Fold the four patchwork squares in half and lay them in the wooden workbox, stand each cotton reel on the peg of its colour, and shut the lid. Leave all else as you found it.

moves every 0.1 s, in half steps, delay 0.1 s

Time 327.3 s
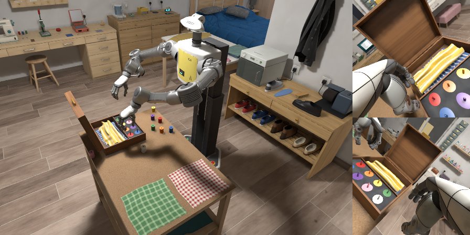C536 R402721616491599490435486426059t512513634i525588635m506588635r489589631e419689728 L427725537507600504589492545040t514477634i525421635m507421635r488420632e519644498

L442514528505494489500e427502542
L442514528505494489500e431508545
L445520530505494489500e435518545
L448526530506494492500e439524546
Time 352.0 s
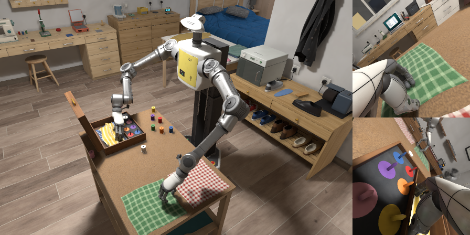C536 R404756552472594480546495411104t509490633i524607636m507612635r488613631e410696670 L494758435498600499583502555037t514475634i525423635m507423636r488422631e575656490

Ri500496501
Ri500495501 L501500503
Ri500496501 L501502503
Ri500496501 L499502504
L501502506
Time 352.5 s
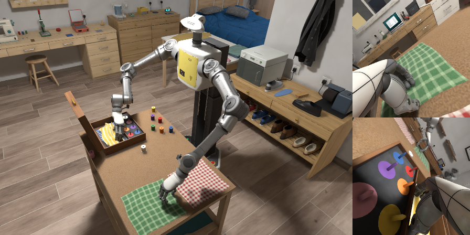C536 R404756552472594480546495411102t509490633i524604637m507612635r488613631e410696670 L494758435498600499583502555037t514475634i525423635m507423636r488422631e575656490

L502504504
L501506503
Lt500501500
hold
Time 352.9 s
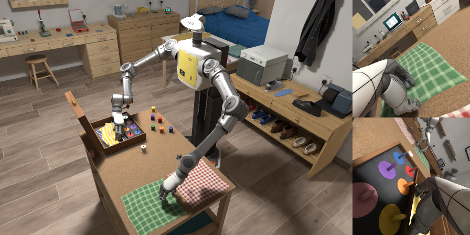C536 R404756553472594480546495411101t509490633i524602637m507612635r488613631e410696670 L494759435498600499583502555036t514475634i525423635m507423636r488422631e575657490

Ri500499500 Lt500501500
Lt500501500
Ri501500500
hold
Lm500501499r500501500
L501504503500500500500t500497500i500504500m500505499r500504500
L501504503501502498500t501496500m500505500r500505500
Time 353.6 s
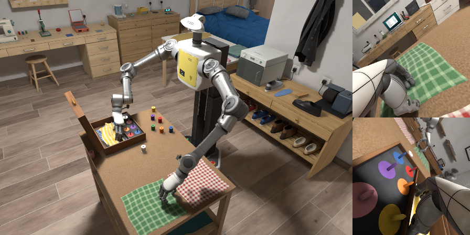C536 R404756552472594480546495411101t509490633i524602637m507612635r488613631e410696670 L494759435499600499583502555036t514476634i525423635m507424635r488423631e575657490

L501504503502502497500i500504500r500505500
L501504503502500497500t501496500i500505500m500504500r500505500
L499506504502500497500t501496500m500505500r500505500
Lt501497500i500505500m500505500r500505500
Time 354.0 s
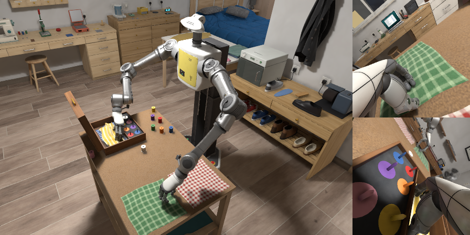C536 R404756552472594480546495411101t509490633i525602637m507612635r488613631e410696670 L493759435500600501584500555028t515472634i525427636m507429635r488429631e572655489

Ri499500500 L503506507t501497500i501500500m500505500r500505500
Lt501496500i500499500m500505500r500505500
R501498503500498500500 Lm500505500r500505500
Lt501497500m500505500r500505500
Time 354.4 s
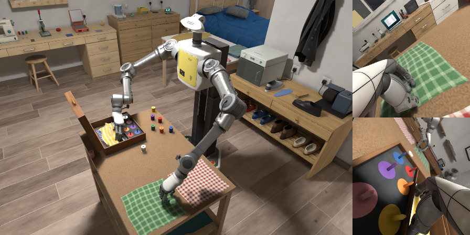C536 R404756552472594480546495411101t509490633i524602637m507612635r488613631e410696670 L493759435500600501584499555020t516468634i525427636m507436635r488436631e571654489

Ri501500500 Lt500497500i500501500m500505500r500505500
Ri501500500 Lt501497500m500505500r500505500
Lt500497501m500505500r500505500
Lt500497501m500505500r500506500
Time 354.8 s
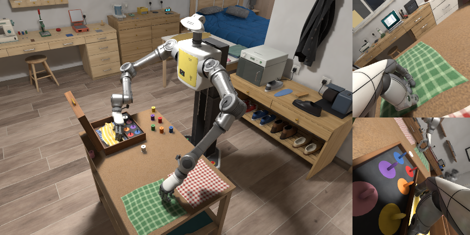C536 R404756552472594479547495412101t509490633i524602637m507612635r488613631e410695670 L493759435500600501584499555014t516464634i524427635m507442635r488442632e571654489

Lt501496500m500505500r500506500
Lt501494500m500505500
Lt501493500
Lt501494500m500501500
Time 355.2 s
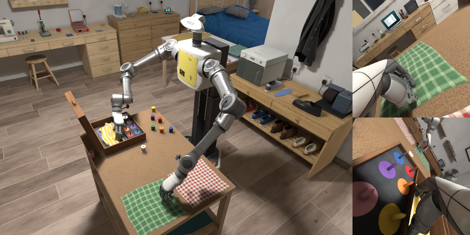C536 R404756552472594479547495412101t509490633i524602637m507612635r488613631e410695670 L493759435500600501584499555007t517460635i524427636m507447636r488448632e571654489

Lt501493499
Lt501491499m500501499
Lt501488496i500505499m499505498r500495500
Lt503476490i499513497m499509496
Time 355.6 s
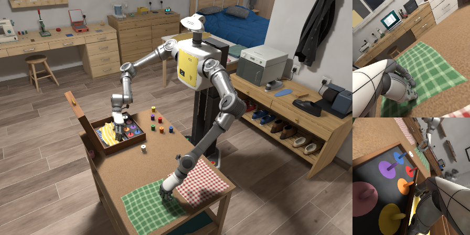C536 R404756553472594479547495412101t509490633i524602637m507612635r488613631e410695670 L493758435501600501584499555004t517457636i525427636m507446636r488448632e571654489

Lt504465482i498519494m499513493r500497500
Lt503472485m499512494
Lt502477487
Lt502479488m499504498
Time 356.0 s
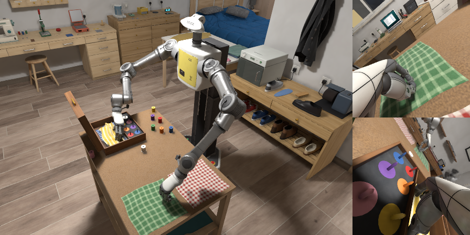C536 R404756552472594479547495412101t509490633i524602637m507612635r488613631e410695670 L493759435501600501584499555000t520442630i524433634m506455632r488444632e571654489

Lt502480488
L502502504t501483491i499512496m500499500r500497501
L501496503500498500500t496509503i500495502m501480507r500486503
L499488502t492537508i501470504m499455509r499462504
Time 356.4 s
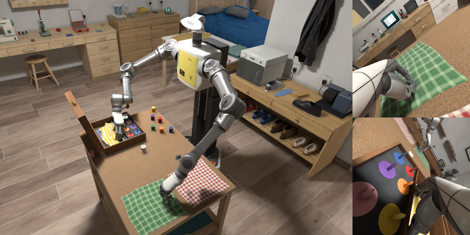C536 R404756552472594479547495412101t509490633i524602637m507612635r488613631e410695670 L493759435501600501584499555000t520442630i525433634m505456631r488443632e571654489

L496484502t490556506i502462502m501441504r500451499
L496482502502500501500t492551501i499463498m501455499
R501500503 L493484503501500503500t495534495i499482496m501477497
L493486500i499494498m501490497r501493498
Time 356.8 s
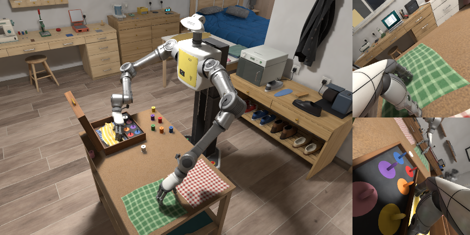C536 R404756552472594479547495412101t509490633i524602637m507612635r488613631e410695671 L493757435500600502583499555078t511492637i526396637m506399638r488396633e571652489

L493492500t499508498
L491492499501500503500m500497499
L488494499
L488492497502500501500
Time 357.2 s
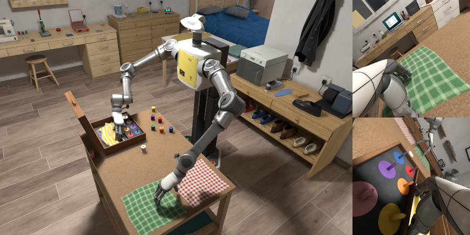C536 R404756552472594479547495412101t509490633i524602637m507612635r488613631e410695670 L491755434498600502583500556103t509508634i525390635m507389635r489389631e569651489

L485492494502500501500
L483492493501500503500
L482494495
L485494494502500501500
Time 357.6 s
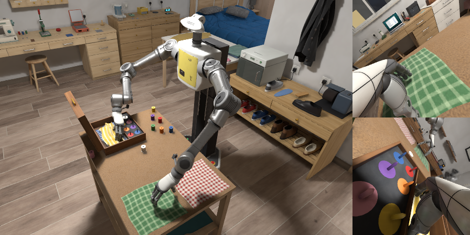C536 R404756552472594479547495412101t509490633i524602637m507612635r488613631e410695670 L487754432497600503583501555103t509508634i525390635m506389635r489389631e563648489

L482496495502502501500
L481492492
L482494495499500502500e453500502
L485494494501500503500e462506503
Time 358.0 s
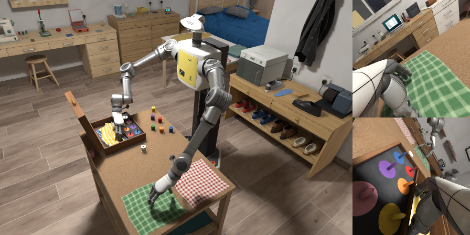C536 R404756552472594479547495412101t509490633i524603637m507612635r488613631e410695671 L483753430496600504584501555103t509508634i525390635m506389635r489389631e552644489

Ri499500500 L488498497e464510502
L486498495e464512502
L485498497502500501500e465510505
L487498498502502501500e471514504
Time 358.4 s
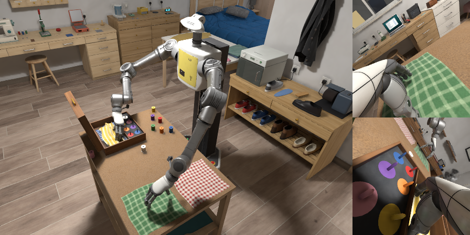C536 R404756552472594479547495412102t509490633i524602637m507612635r488613631e410695671 L480753428495600505584502554103t509508634i525390635m506389635r489389631e547645490

Ri501500500 L488498497502502501500e469514506
L488500497e469520503
L485500497502500501500e472520505
L488502497502500501500e478524504
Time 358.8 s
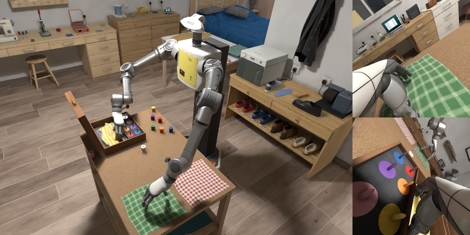C536 R404756552472594479547495412102t509490633i524602637m507612635r488613631e410695671 L477753427494600506585501553103t509508634i525390635m506389635r489389631e542647490

L488502497e481524504
L489502498501502503500e481526504
L490502500e484526501
Re497494493 L493504500e486526503
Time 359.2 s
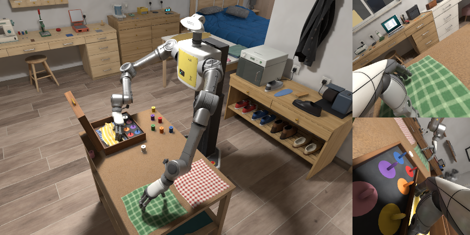C536 R404756552472594479547495412102t509490633i524603637m507612635r488613631e410695671 L474754426494599508585501553103t509508634i525390635m506389635r489389631e539650491

L494502498500500500500e488524504
L496502499e487526501
Ri500499500 L497504501e492522504
L498506503e496524502
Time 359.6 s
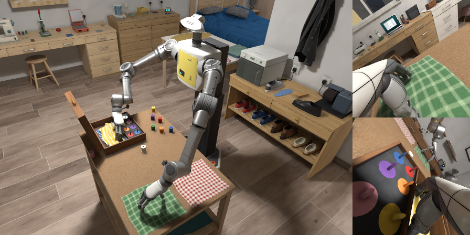C536 R404756552472594479547495412102t509490633i524603637m507612635r488613631e409695670 L473755425493599508585501552103t509508634i525390635m506389635r489389631e538654491

L498508503e498526503
Ri501498501 L501510503
L501510503
Ri501499500 L499508504
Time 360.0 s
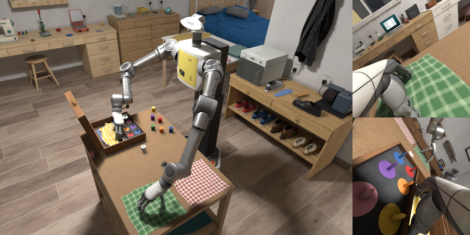C536 R404756552472594479547495412101t509490633i524602637m507612635r488613631e409695670 L472758425493599508585501553103t509508634i525390635m506389635r489389631e538657491

hold
Ri500501500 L502500504
Ri500500501
hold
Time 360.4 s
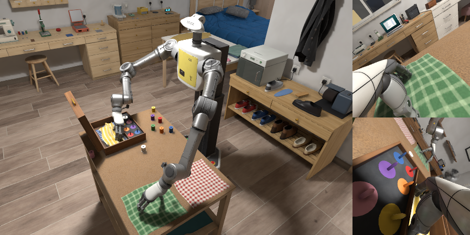C536 R404756552472594479547495412102t509490633i524603637m507612635r488613631e409695670 L472759425493599508585502552103t509509633i525390635m506390635r489389631e538658491

Ri500500499
Ri500502499
Ri500505498 L502502504
Ri501508498 Lm500499501
Ri501510497 L502504504
